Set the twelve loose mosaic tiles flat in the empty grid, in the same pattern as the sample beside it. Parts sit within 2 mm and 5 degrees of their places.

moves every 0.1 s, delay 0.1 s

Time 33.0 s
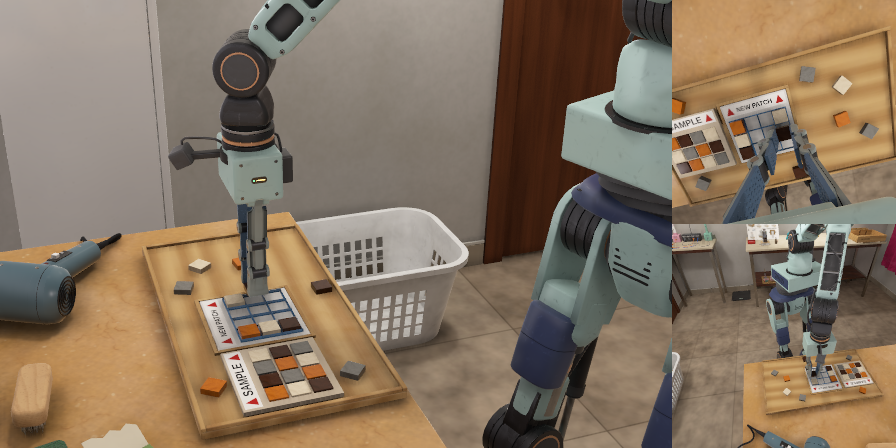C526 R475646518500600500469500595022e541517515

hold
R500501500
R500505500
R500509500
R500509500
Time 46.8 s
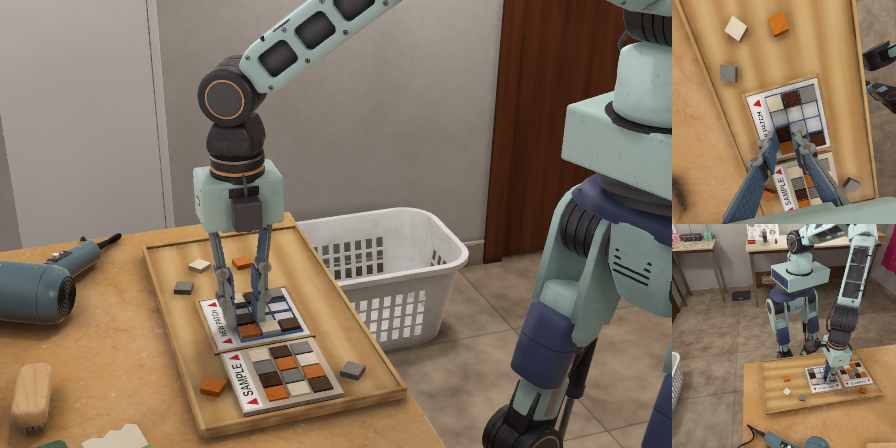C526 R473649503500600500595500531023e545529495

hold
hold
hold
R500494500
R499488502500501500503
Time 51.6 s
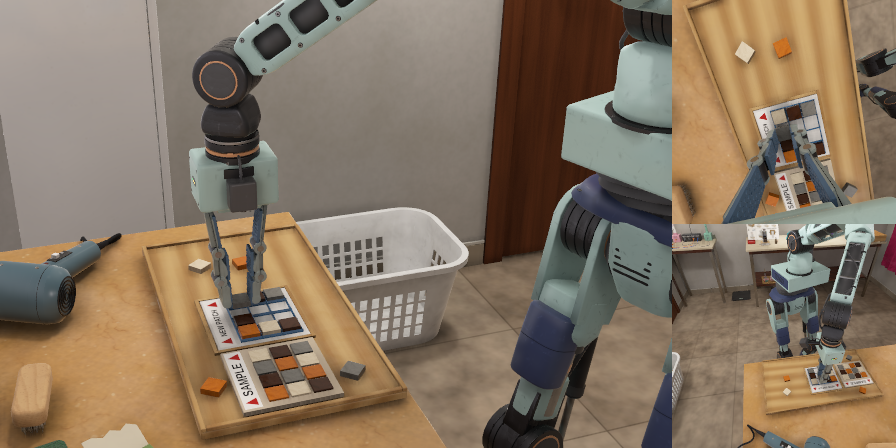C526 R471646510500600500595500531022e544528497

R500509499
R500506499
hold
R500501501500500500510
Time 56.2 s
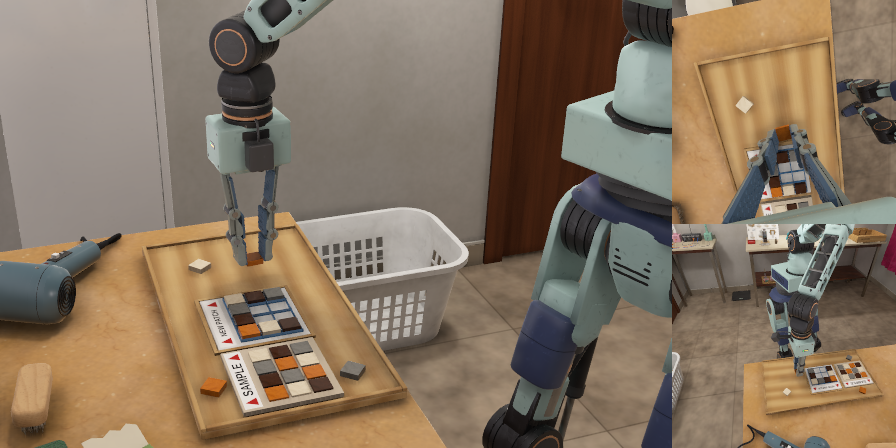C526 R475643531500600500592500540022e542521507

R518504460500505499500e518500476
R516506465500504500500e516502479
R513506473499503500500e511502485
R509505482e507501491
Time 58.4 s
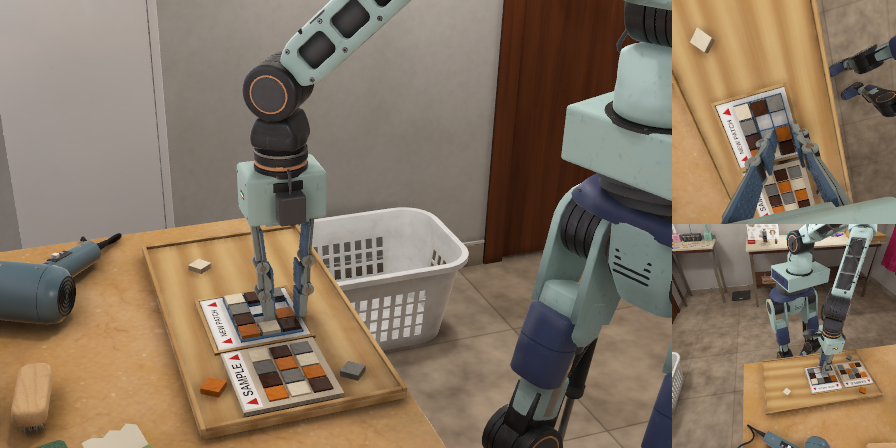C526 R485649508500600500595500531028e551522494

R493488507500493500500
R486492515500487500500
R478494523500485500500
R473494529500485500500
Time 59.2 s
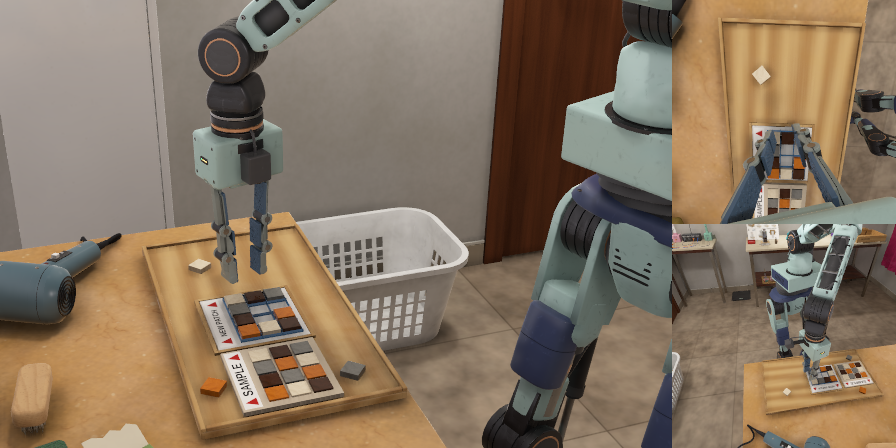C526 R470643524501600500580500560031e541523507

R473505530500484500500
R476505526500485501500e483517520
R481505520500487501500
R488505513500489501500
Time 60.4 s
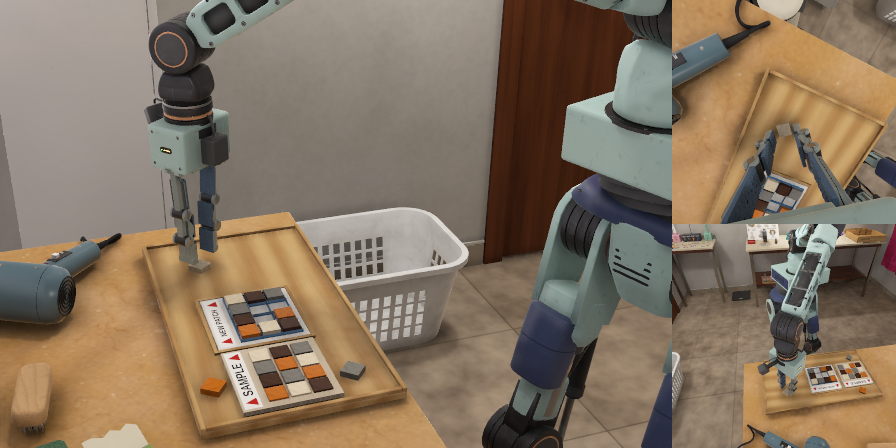C526 R454646541501600500553500585031e529534522

R500512500
R499507500
R500503500
hold
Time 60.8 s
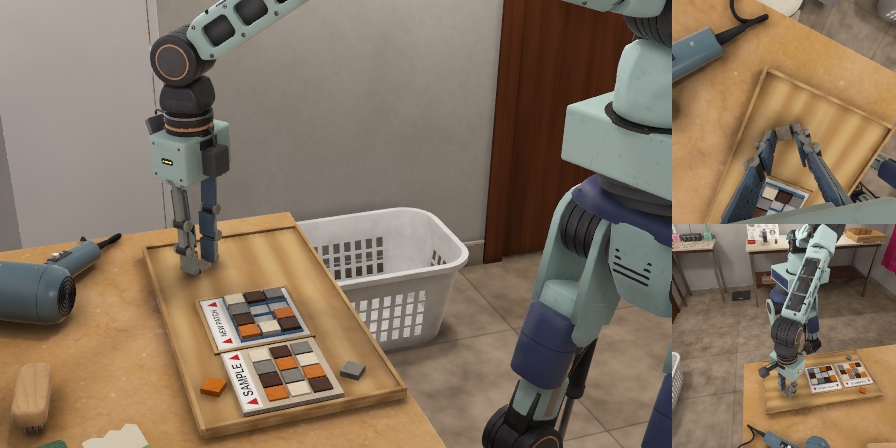C526 R455650541501600500553499585031e528536522

R500500500500500500489
R500500500
hold
hold
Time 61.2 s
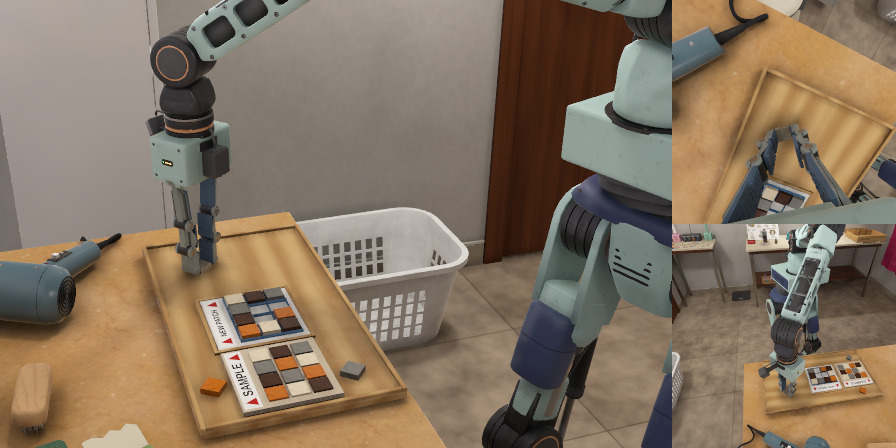C526 R455650541501600500553499585023e528536522

hold
hold
R500494500
R502488498500501500500
R509484492500508500500
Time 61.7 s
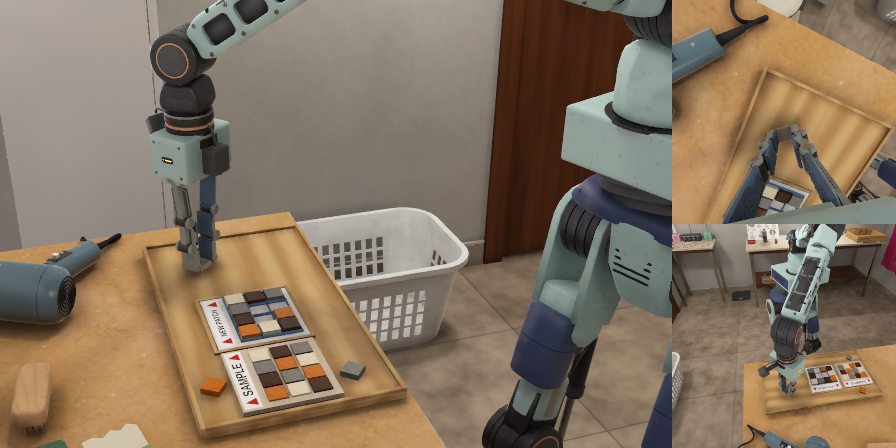C526 R455649541501600500553500584022e528536522

R517485484500515500500
R525488475500518500500
R531492470500518500500
R534497467500518500500
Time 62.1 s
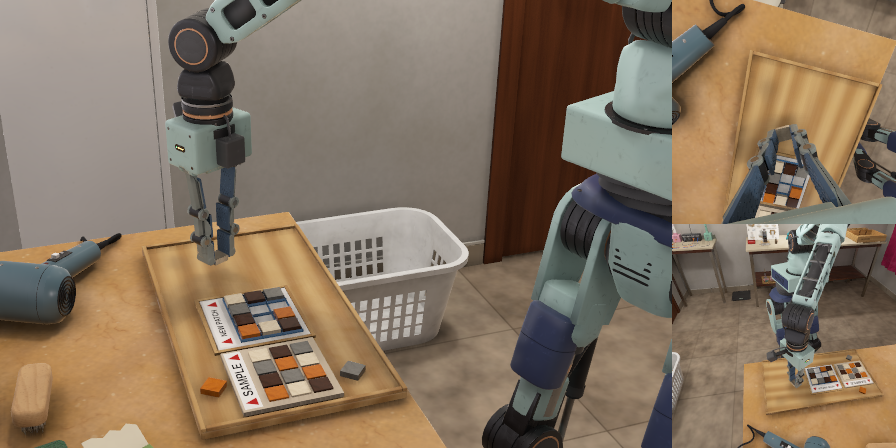C526 R463643533500600500570500571022e534528515

R535500467500519499500e525486469
R533504470501519499500
R529506473501518499500
R522506479500516499500
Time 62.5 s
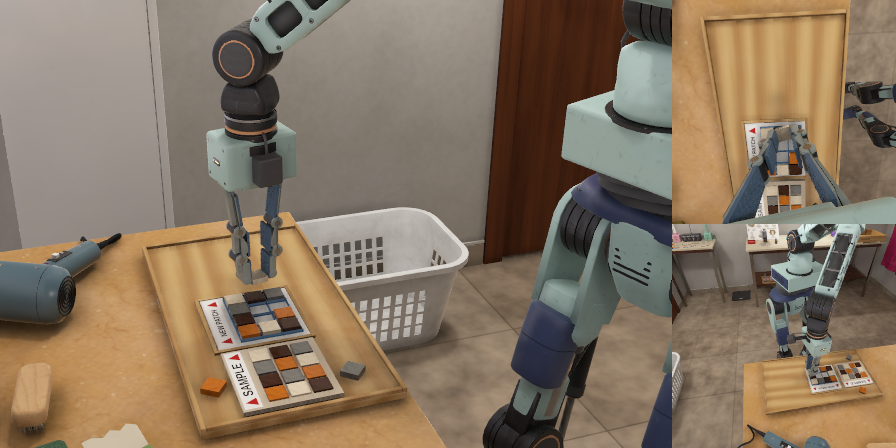C526 R478644519500600500587500548022e545521503

R514504486499514500500
R508503493500509500500
R504502496500505499500
hold
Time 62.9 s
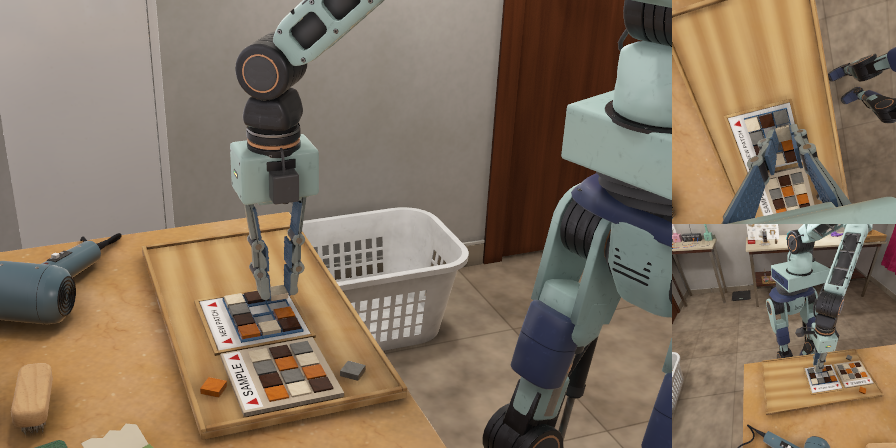C526 R483645514500600500595500532022e550520497

hold
hold
hold
R500506500
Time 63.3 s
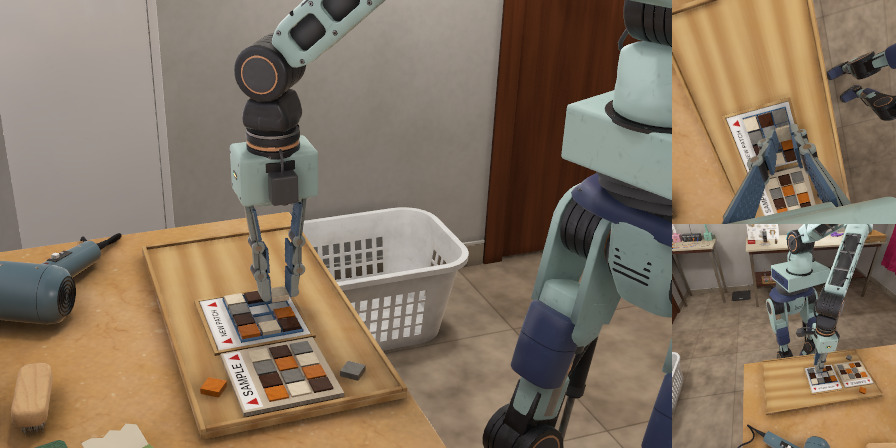C526 R483645514501600500595499531022e549520497

R500510501
R500509501
R500506500
hold
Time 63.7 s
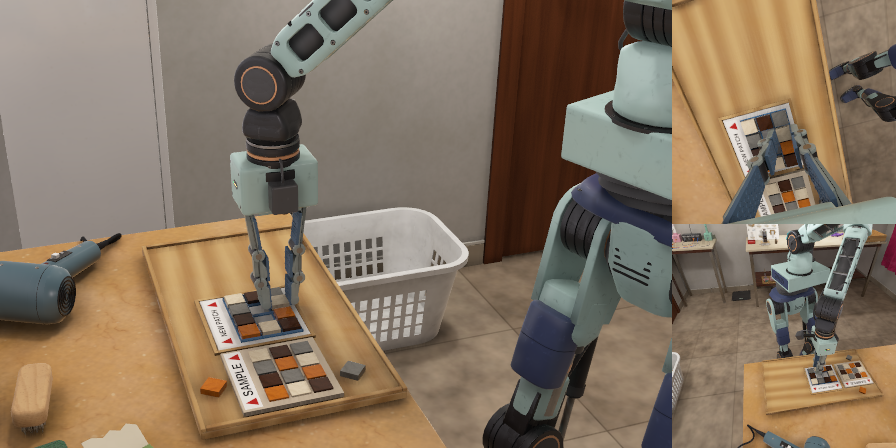C526 R483649514501600500595499531022e548522497

R500501500500500501505
hold
R500500500500500500500
hold
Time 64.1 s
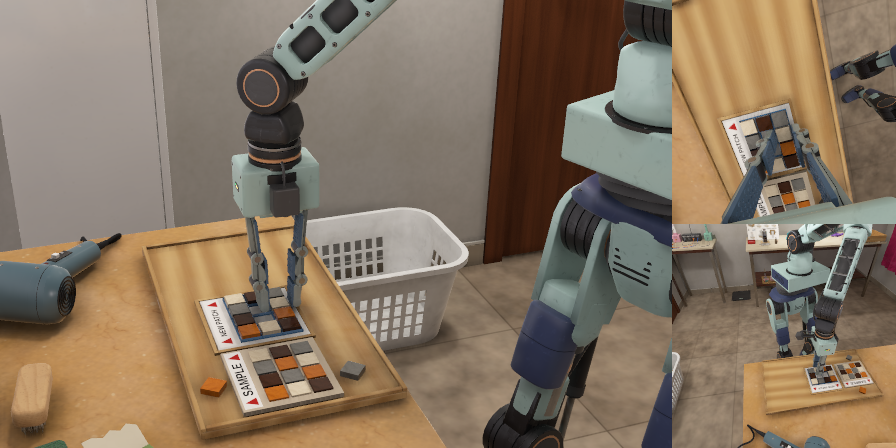C526 R483649514500600500595500531028e548522497

R500500500
hold
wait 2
R500493500
R501488499500499500503
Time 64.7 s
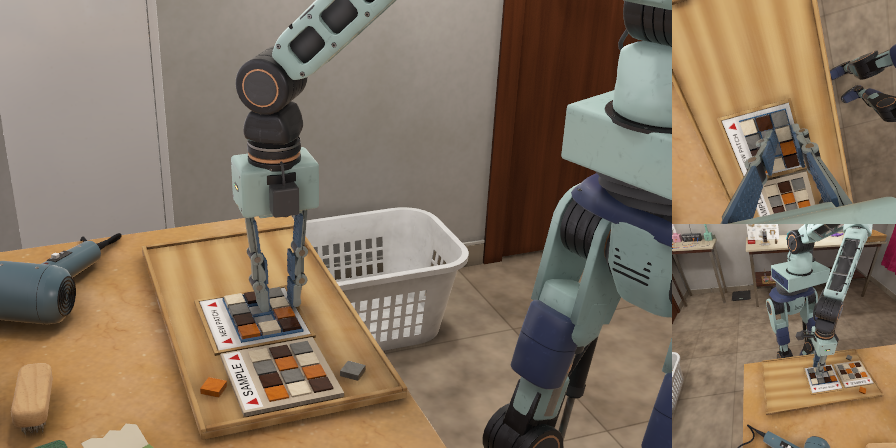C526 R483649514500600500595500531028e548522497

R506488492500493500500
R512492483500485500500
R517493475500482500500
R521494471500481500500
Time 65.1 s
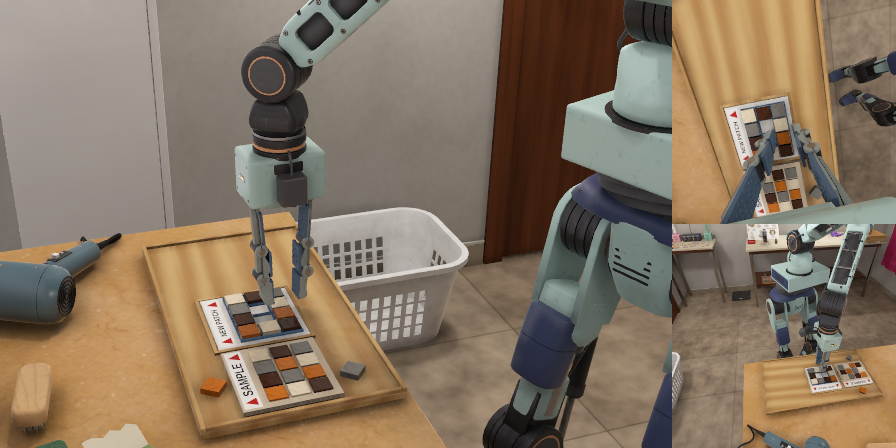C526 R486645510500600500591500542031e552518497

R523496468500481500500
R524498466500482500500
R525501466500482499500e519496487
R524502466500481499500e518498487
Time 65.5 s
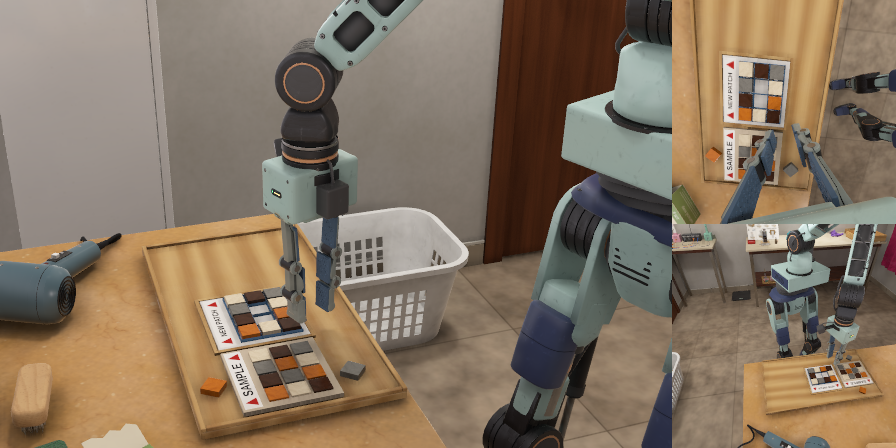C526 R495643497500600500576500565031e560513493

R522505469500482500500e514498491
R519506473500482500500
R515505479500484500500
R510504486500486500500
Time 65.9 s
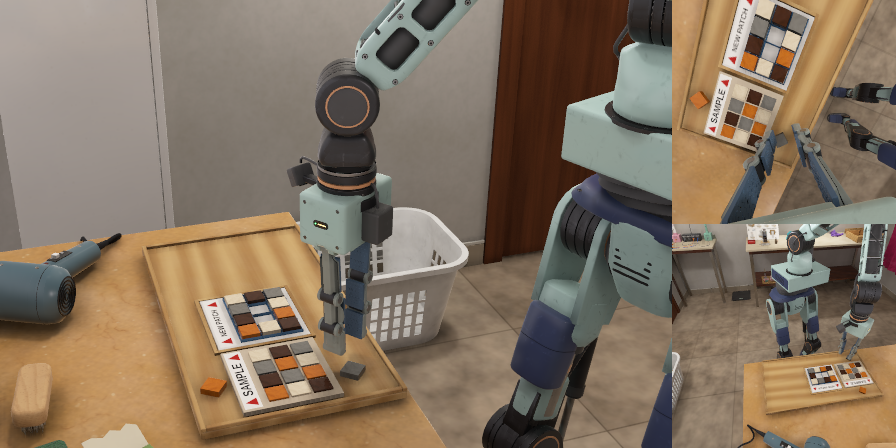C526 R505645483500600500555500584031e566512489

R506503492500491499500
R502502496500495499500
hold
hold
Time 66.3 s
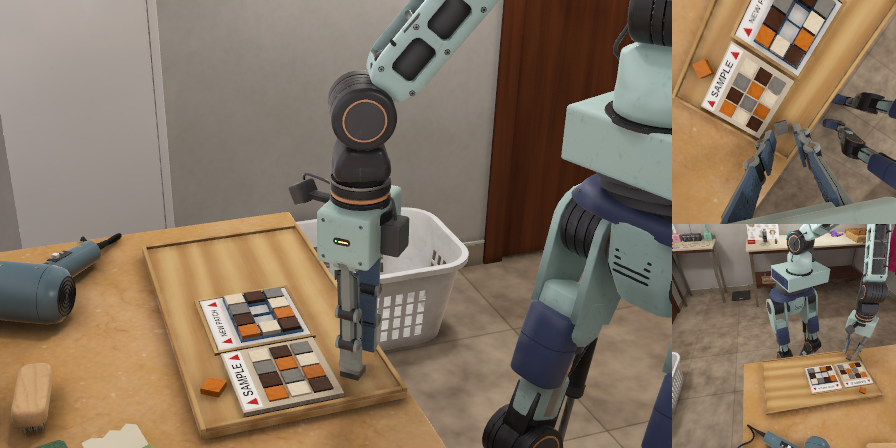C526 R508646479501600501541499591031e567512488

hold
R500505500
R500510500
R500511500
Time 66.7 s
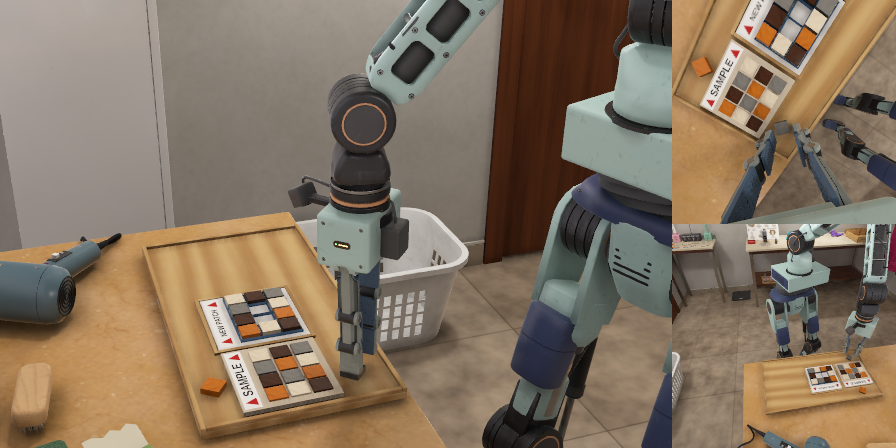C526 R508648479501600500541499591031e567512488

R500507500
R500503500
hold
hold
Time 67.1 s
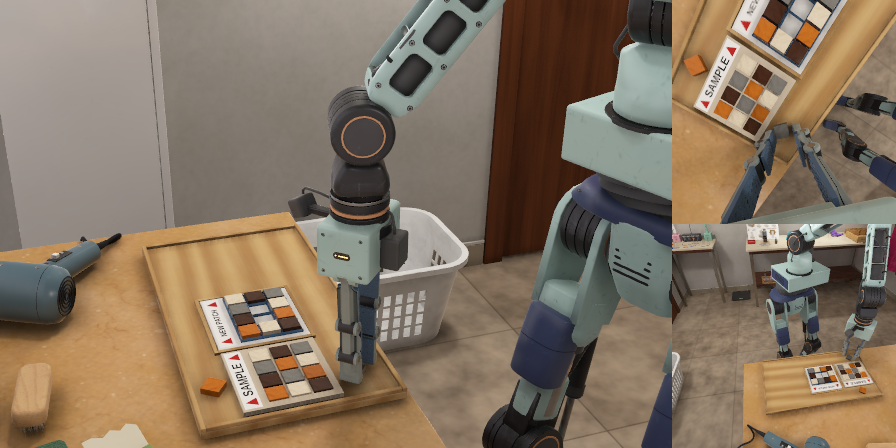C526 R508650479501600500541499591031e566514487

R500500500500500500489
hold
hold
hold
hold
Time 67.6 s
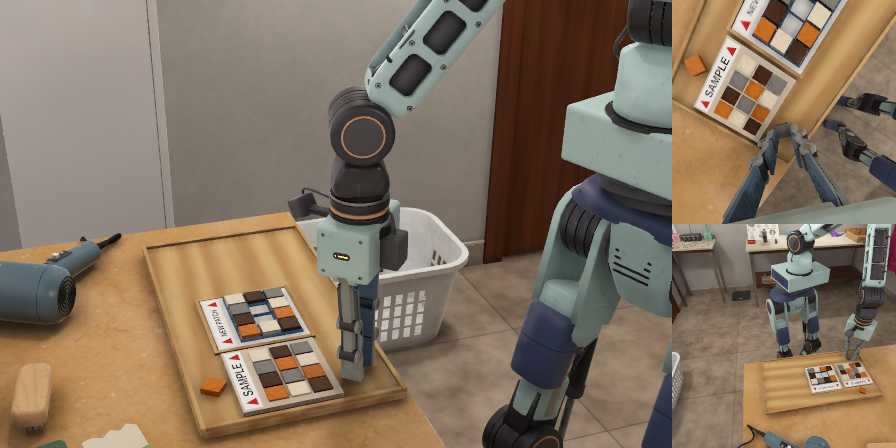C526 R508650479501600500541499591022e566514487

hold
R500494500
R499488501500501500500
R494485506500507500500
R487486512500515500500
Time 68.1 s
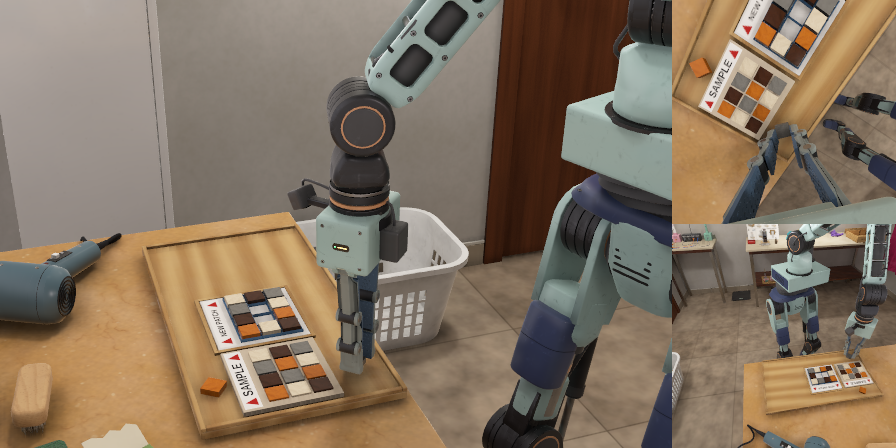C526 R508647479501600500543499590022e566513488

R480489517500518500500
R475493522500519500500
R473496524500518500500
R472498525500518500500
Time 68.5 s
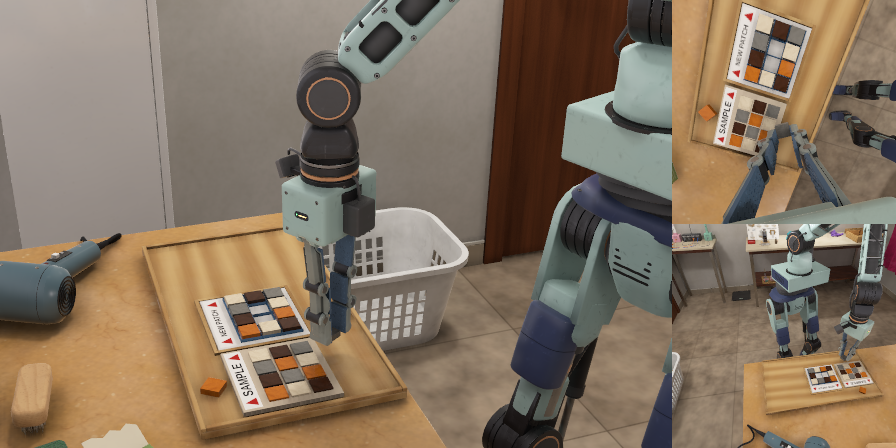C526 R499643487501600500566499576022e564513490

R472500525500518501500
R472503525500519501500
R475505523500519501500
R478506520500518501500
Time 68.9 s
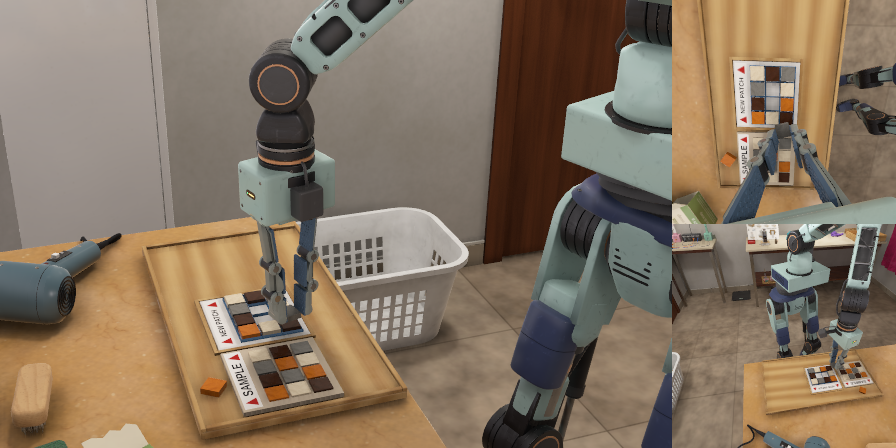C526 R487643498501600500584499554022e556517493

R483505515500516501500
R489504510500514500500
R494503506500510500500
R496502503500505500500
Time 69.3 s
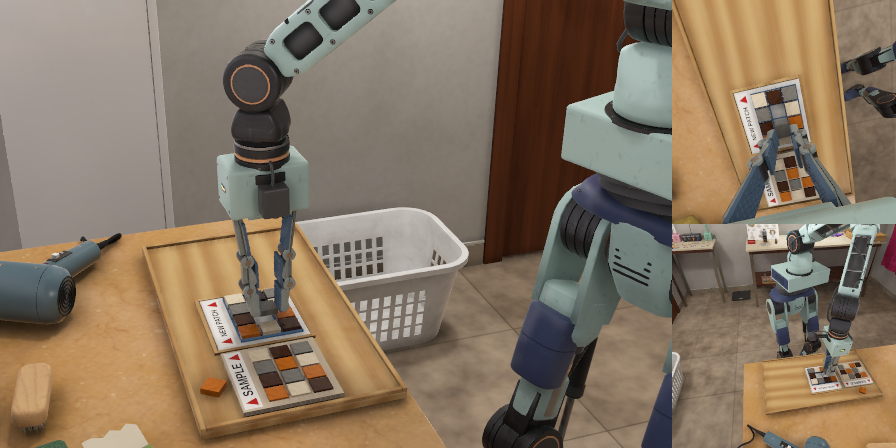C526 R480645504501600500594500534022e550522494

hold
hold
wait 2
R500503500e501504496
R500507500e499506496
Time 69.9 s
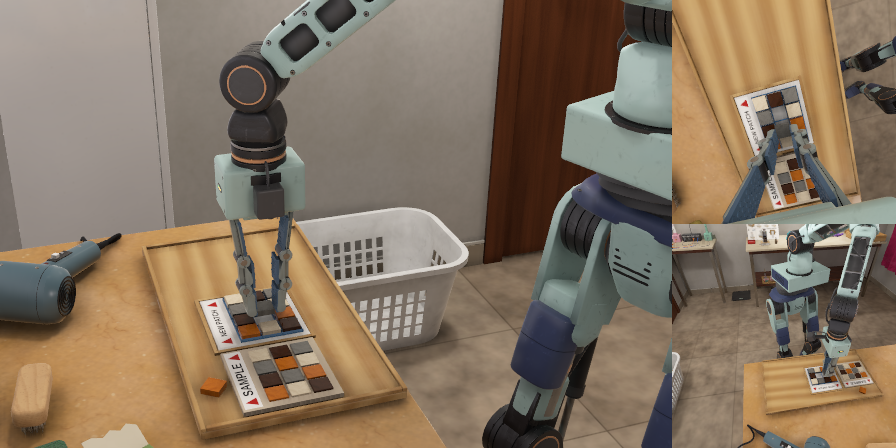C526 R480645504500600500595500531022e550523494

R501507500
R500504500
R500502500
R500501500500500500510
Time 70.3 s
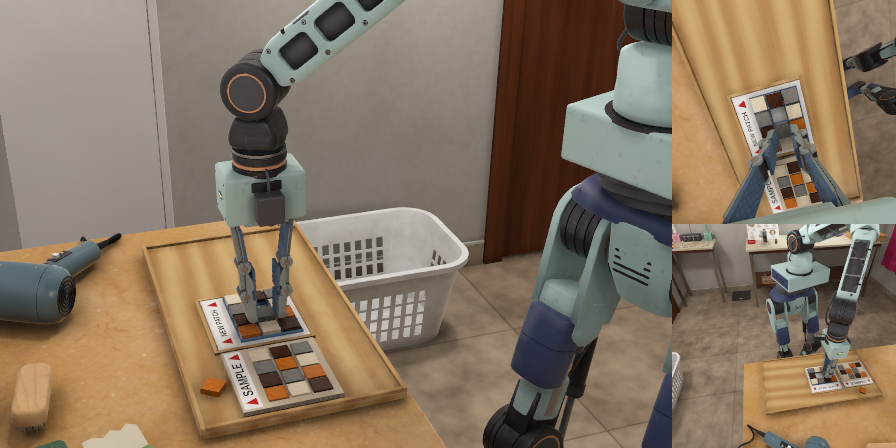C526 R480648504501600500595499532022e549525493

R500501500500500500505
hold
hold
hold
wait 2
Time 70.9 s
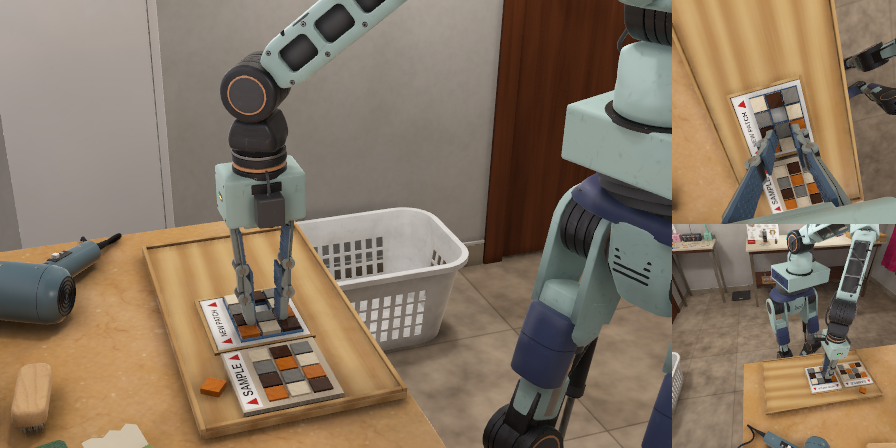C526 R480648504501600500595500532028e549525493

hold
R500495500
R500491499500499500472
R498491494500493500500
R495494488500486500500
R493495481500483500500
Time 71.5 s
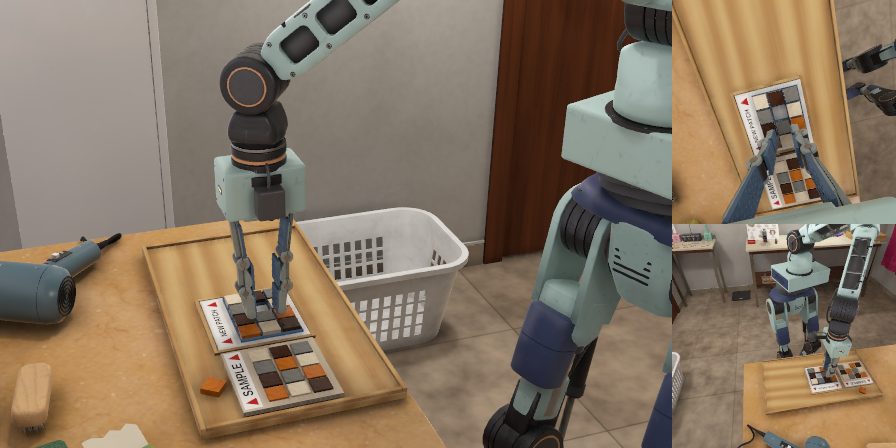C526 R479645503500600500593500536020e550524493

R491495476500482500500
R490495473500482500500
R490497473500483500500
R490499473500483500500
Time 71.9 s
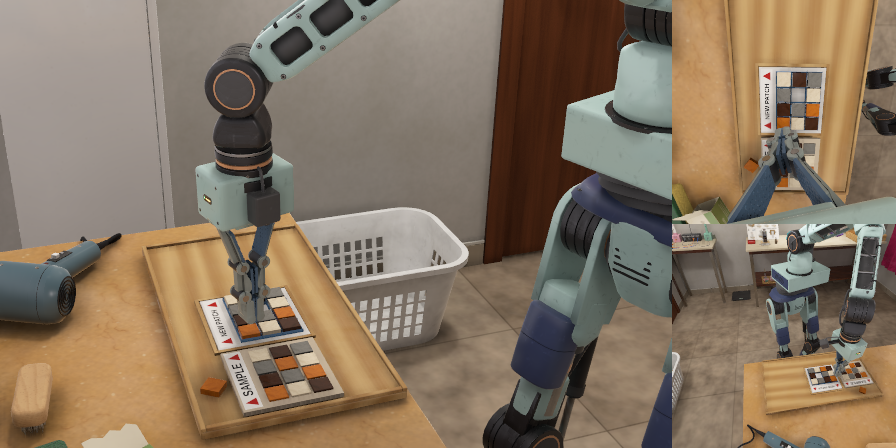C526 R476643494501600500581499559000e549526493

R491501473500483500500
R490502473499482500500
R490503473499482500500
R490505476500483501500
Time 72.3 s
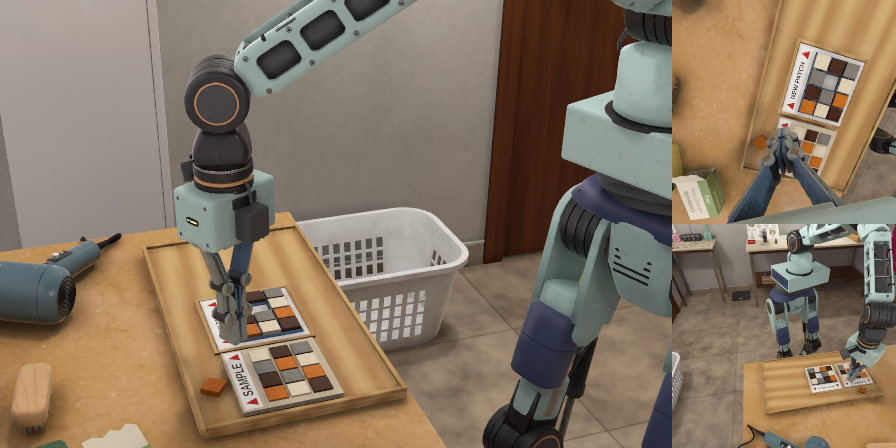C526 R472643482501600500563499578000e547531491

R493506478500483501500
R494504483499484500500
R496503489499487500500
R497503495500491500500
